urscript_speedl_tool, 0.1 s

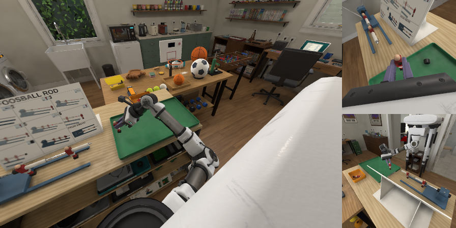R -276 444 393, -80 59 -12, -15 0 99, 17. Base. Camera 556, 0 68 73, 100 0 0

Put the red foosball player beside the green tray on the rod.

speedl(in_tool([0.075, -0.119, 0.161, 0.76, 0.02, -0.47]), a=5)
rq_move(254)
set_base([0.000, 0.000, 0.00])
